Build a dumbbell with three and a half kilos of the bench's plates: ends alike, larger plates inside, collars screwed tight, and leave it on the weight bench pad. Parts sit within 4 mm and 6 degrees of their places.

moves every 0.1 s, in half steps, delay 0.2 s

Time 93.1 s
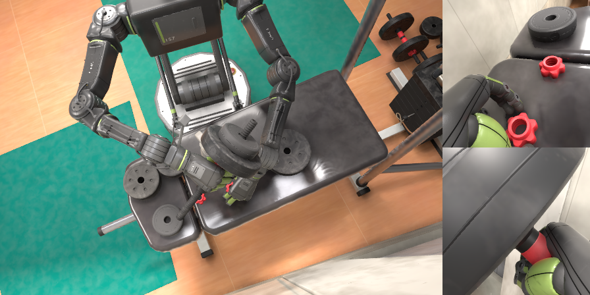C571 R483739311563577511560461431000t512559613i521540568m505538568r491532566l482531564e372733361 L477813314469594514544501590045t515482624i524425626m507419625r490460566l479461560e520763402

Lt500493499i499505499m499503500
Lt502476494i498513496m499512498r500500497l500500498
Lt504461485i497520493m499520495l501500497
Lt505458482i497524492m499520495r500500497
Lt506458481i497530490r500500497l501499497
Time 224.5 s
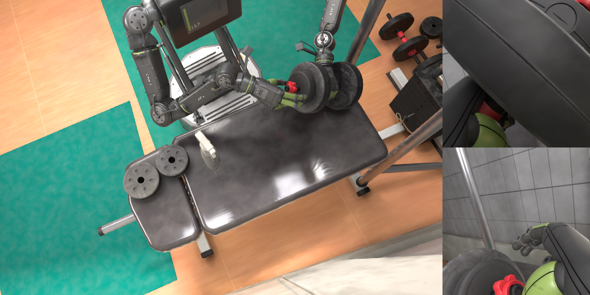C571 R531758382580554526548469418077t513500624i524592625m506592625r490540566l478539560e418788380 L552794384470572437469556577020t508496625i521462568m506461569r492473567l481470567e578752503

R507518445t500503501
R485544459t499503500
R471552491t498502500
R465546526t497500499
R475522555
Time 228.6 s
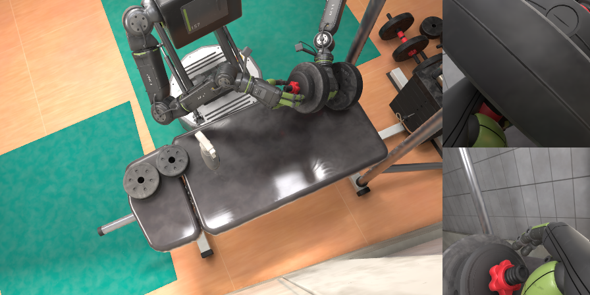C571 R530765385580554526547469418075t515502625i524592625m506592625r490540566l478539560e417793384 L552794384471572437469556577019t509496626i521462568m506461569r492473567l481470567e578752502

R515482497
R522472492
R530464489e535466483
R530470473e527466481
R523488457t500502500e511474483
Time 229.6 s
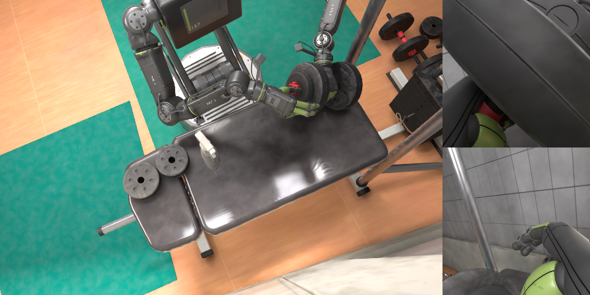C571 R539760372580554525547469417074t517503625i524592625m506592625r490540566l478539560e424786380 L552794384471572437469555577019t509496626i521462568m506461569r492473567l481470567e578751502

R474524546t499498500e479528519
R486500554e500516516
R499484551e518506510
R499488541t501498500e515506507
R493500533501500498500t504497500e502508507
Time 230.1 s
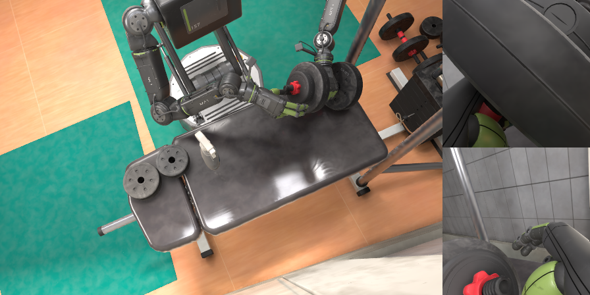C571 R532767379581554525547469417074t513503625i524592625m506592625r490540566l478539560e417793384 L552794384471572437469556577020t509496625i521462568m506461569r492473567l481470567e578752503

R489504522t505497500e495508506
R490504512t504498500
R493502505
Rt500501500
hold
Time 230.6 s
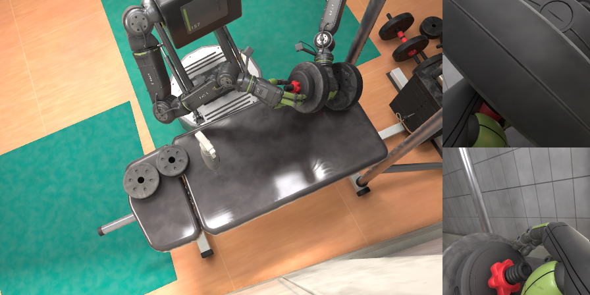C571 R531766385581553525546469417076t515501624i524592625m506592625r490540566l478539560e418795386 L552794384471572437469556577020t508496625i521462568m506461569r492472567l481470567e578752502

Rt499501500
R499500507
R493496518494498500500
R488492527489496501500
R492496519477486496500
R498502506466476490500
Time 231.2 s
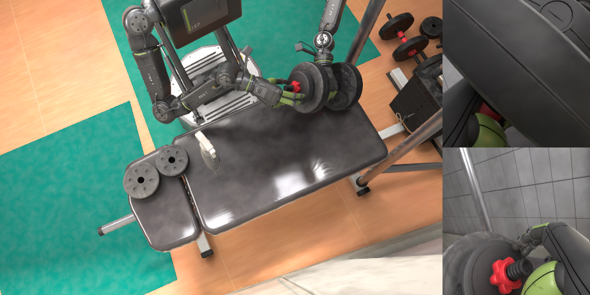C571 R530766387581553525547467418075t515502624i524592625m506592625r490540566l478539560e418795386 L552794384471572437469556577020t508496625i521462568m506461569r492472567l481470567e578751502

R498506499459472487500
R500504497455470486500
R504502498455468486500
R504496498456470487500
R505494497462474486500
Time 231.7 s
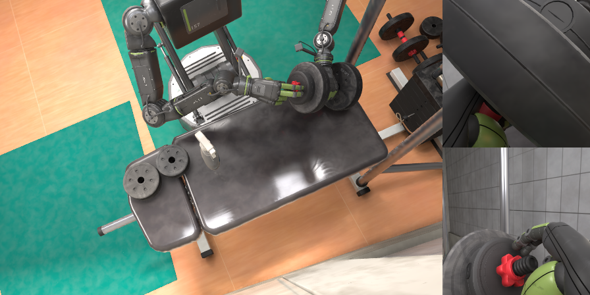C571 R529766388580555524557440444075t515502624i524592625m506592625r490540566l478539560e409790380 L552794384471572437469556577020t508496625i521462568m506461569r492472567l481470567e578751502

R507494498469478490500
R504496501483486496500
R500498503494496498500
hold
hold
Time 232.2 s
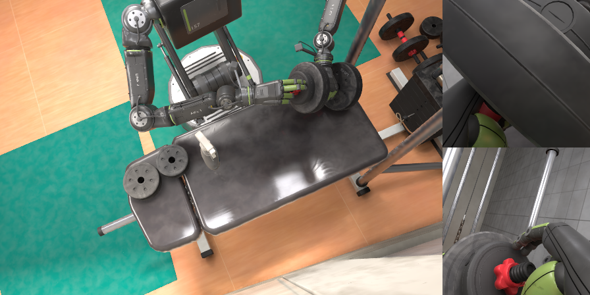C571 R531765387580555524559422479075t515502624i524592625m506592625r490540566l478539560e404774369 L552794384471572437469556577019t509496626i521462568m506461569r492472567l481470567e578751502

hold
hold
hold
R500502506
hold
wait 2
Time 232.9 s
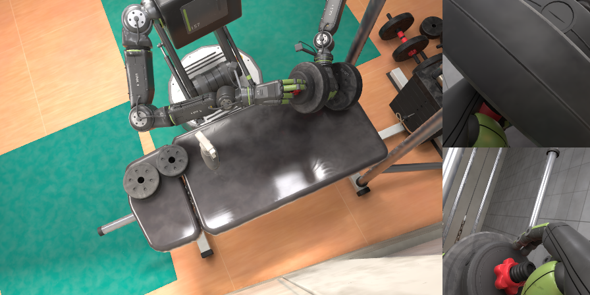C571 R531765387580554524559422479075t515502624i524592625m506592625r490540566l478539560e404775370 L552794384471572437469556577020t508496625i521462568m506461569r492472567l481470567e578751502

Rt500505500i500496500m500495500
hold
Ri500496500m500495500
Rt500504500i500495500m500495500
Rt500504500m500495500
Rt500504500i500495500m500495500
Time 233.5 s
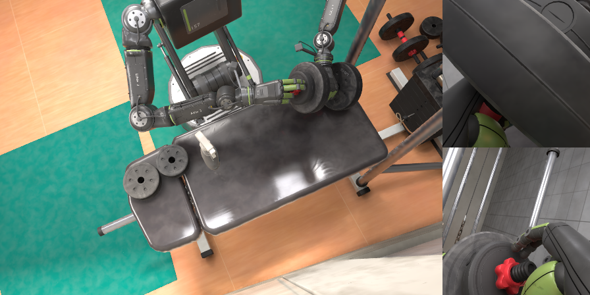C571 R531765387580554524559422479066t515506624i524588625m506586625r490540566l478539560e404775370 L552794384471572437469556577020t508496625i521462568m506461569r492472567l481470567e578751502

Rt500504500i500495500m500495500
Rt500504500i500495500m500495500
Rt500504500i500495500m500495500
Rt500504500i500495500m500495500
Rt500504500i500495500m500495500
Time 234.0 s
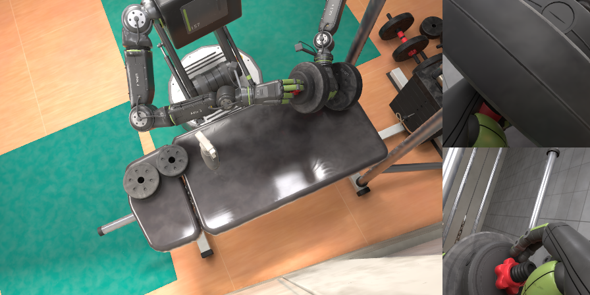C571 R531765387580554524559422479052t515512624i524580625m506578625r490540566l478539560e404775370 L552794384471572437469556577019t509496626i521462568m506461569r492472567l481470567e578751502

Rt500504500i500495500m500495500
Rt500504500i500495500m500501500
Rt500504500i500495500m500501500
Rt500505500i500497500
Rt500505500i500500499
Rt500507499i500495499m500497499
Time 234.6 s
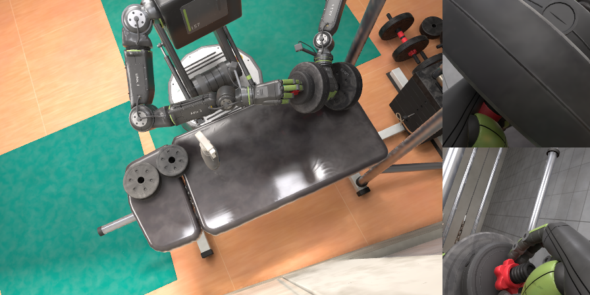C571 R531765387580554524559422479039t515519625i524572626m506575625r490540566l478539560e404775370 L552794384471572437469556577020t508496626i521462568m506461569r492472567l481470567e578751502

Rt502523494i499485497m500488497r500500498l501500498
Rt504538485i497476493m499481493r500500497
Rt505542481i497474491m499480492l501500497
Rt505541483i497475492m499481493r500500497
Rt504532488i497478494m500485495r500500497l501501498
Rt504530489i497479494m500486495l501501498
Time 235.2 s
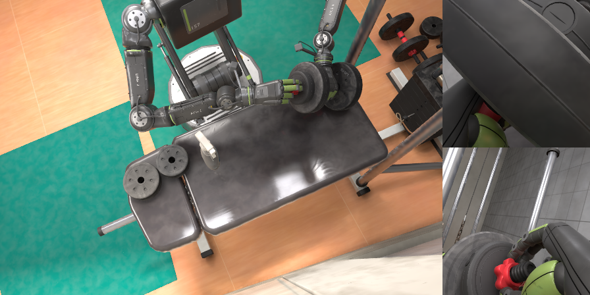C571 R531765387580554524559422479032t515524624i524571625m506571624r490540563l479539557e404775370 L552794384471572437469556577019t508496626i521462568m506461569r492472567l481470567e578751502

Rt504532489r500500497l500500498
Rl500500498
R502500504506504502500
R500500506518512507500t504533488r500501498l500501498e508526515
R500502506528518510500
R500502503531522510500t506535487i496478493m500484495r500501498l500501498
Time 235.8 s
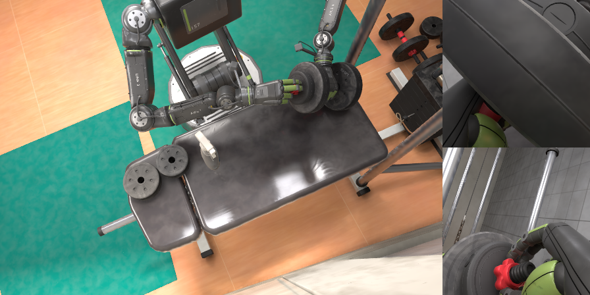C571 R531765387580554524559423476033t514523624i525571626m506571624r490540559l479540553e404776370 L552794384471572437469556577019t509496626i521462568m506461569r492472567l481470567e578751502

R500502503531522510500t507533488m500485495r500501499
R500502503531522510500t508537485i497477493m499483494l500501499
R499502504531522510500t509541482i497476492m499480493r500502499
R499502504531522510500t509543480i497476491m499480492
R500502503531522510500t510543481e532518521
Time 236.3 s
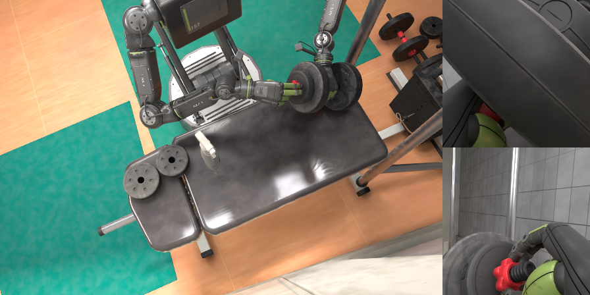C571 R531765387580555524558439446031t513524624i524568625m507571625r490541557l478541551e409788379 L552794384471572437469556577019t509496626i521462568m506461569r492472567l481470567e578751502

R500500503531522510500t511542481
R500500503531522510500
R500502503531522510500e531494503
R500500503532522509500t514543480i497478492m498479491e526484491
R499502502531522510500e526476485
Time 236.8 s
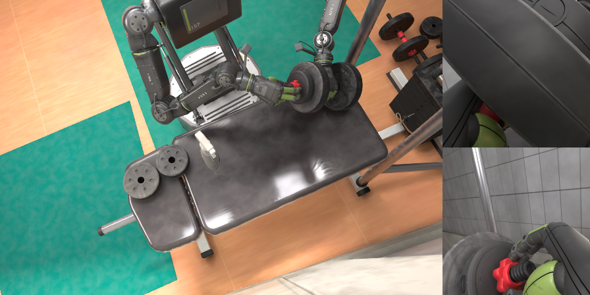C571 R530765387580555524549464420030t510524624i523567625m507571625r490543556l478542551e418794386 L552794384471572437469556577019t509496626i521462568m506461569r492473567l481470567e578751502

R497500503525516508500t518543480e521476484
R499500504512508505500t519541481i495476491m500484494
R499500502
Rt521541481
R499500502
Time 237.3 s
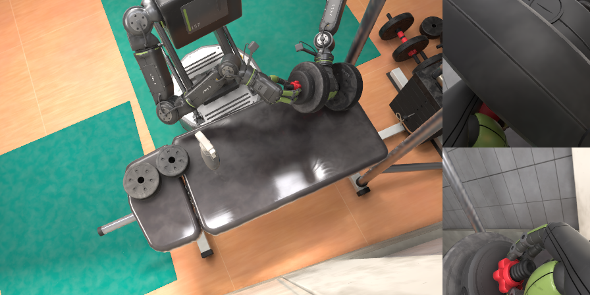C571 R531766387580554524537485408025t507527623i525567625m505567624r490543556l478542551e423791383 L552794384470572437469555578019t508495626i521463568m506461569r492473567l481470567e578751502

Rt512522493i497487496m501492497
Rt499500500i500499500m500501500
R499500502504502501500t499498500i500502500m500502500
Rt500496500i499504500m500504500
Rt504489500i500510500m500511500r500499502l500499501
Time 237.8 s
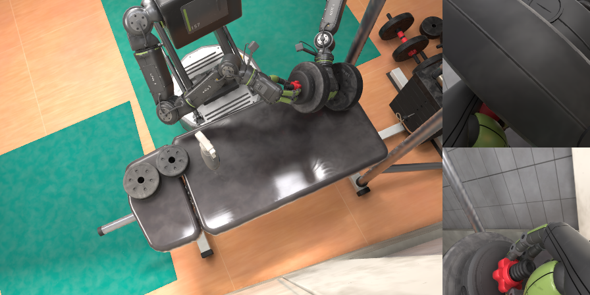C571 R531765387580554524537485408027t507525623i526568625m505567624r490543556l478542551e423790383 L552794384470572437469555578019t508496626i521463568m506461569r492473567l481470567e578751502

Rt508477500i500523499m501525500r500497503l500500503
Rt510477500i498521499m501518501r500498506l500499503
Rt506489501i498510500m501508501r500499504l501498506
Rt502500501i498500501m501500501
Rt500504500r500500502l500500503
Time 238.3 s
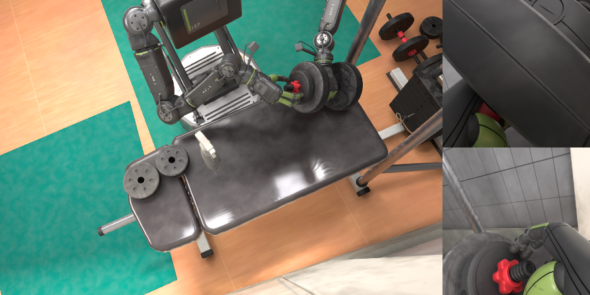C571 R530765387580554525537487408070t513504624i526589625m505589625r490540559l478541553e423790383 L552794384471572437469555577020t508496625i521462568m506461569r492473567l481470567e578751502

Rt500503500i500498500l500500502
Rt500502500r500500502
Rr500500502
Rr500500502
Rr500500502
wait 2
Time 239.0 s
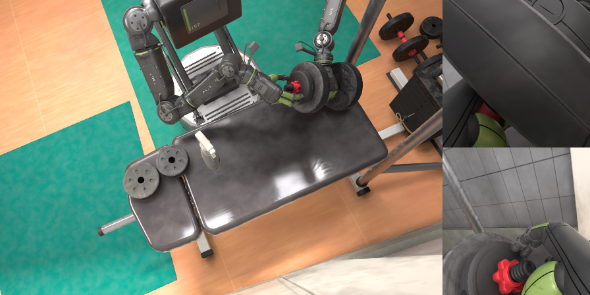C571 R530765387580554525537487408069t515505624i524589625m506589626r490540566l478539559e423790383 L552794384471572437469556577019t509496626i521462568m506461569r492473567l481470567e578751502

hold
hold
R499500502
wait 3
R481488497 L499504504507500488500
R465476492 L490510502511500478500
R455470488 L484514500512502473500
R449466486502500501500e471476473 L484514500512502473500e505476460
R447452482503500503500e473464467 L486512501513500472500e506476458
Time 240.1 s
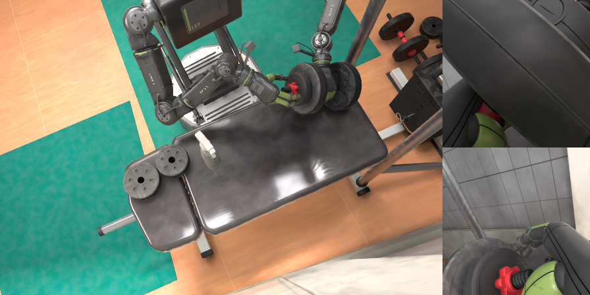C571 R527763386580554524537487408069t515505624i524589625m506589626r490540566l478539559e421789382 L551796384476575438472556578020t508496625i521462568m506461569r492473567l481470567e578750500

R450440476506498502500 L486512501513500472500e505468463
R452438470502498501500 L486512501512502473500e502474460
R455442467497498500500 L486510498511500475500e504474461
R461454472496498499500 L484508500512500476500e501478459
R470468480495498496500 L486502501514500478500e501476464
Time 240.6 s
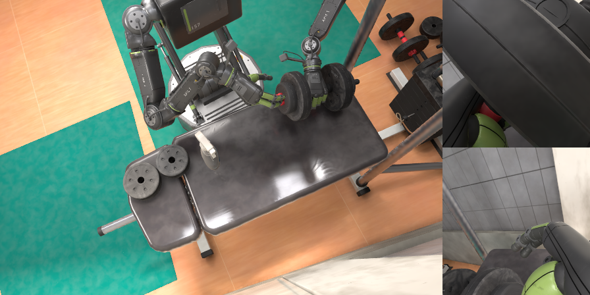C571 R513749379579555526537490408069t515505624i524589625m506589626r490540566l478539559e413781374 L547803382495582444486555582019t509496626i521463568m506461569r492473567l481470567e579747492

R482482490 L489496501511500483500e500476469
L492492501509500489500e501478477
L493490502508500491500e501476480
L495490503509500489500e500478479
L494494500511500491500e500480479
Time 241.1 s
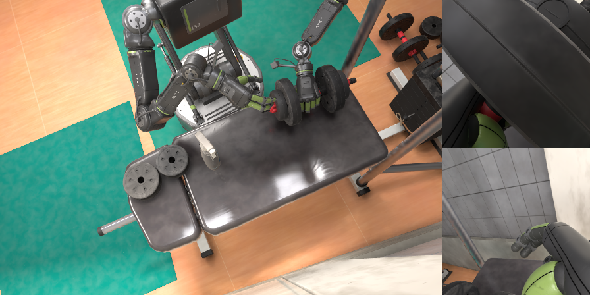C571 R507742374580554526538487409069t515505624i524589625m506589626r490540566l478539559e408777371 L544808382509585448495553585019t509496626i521463568m506461569r492473567l481470567e579747484

L496496499511500491500e498480475
L497500500509500489500
L497502500509498489500
R500502503
L503500500508500496500
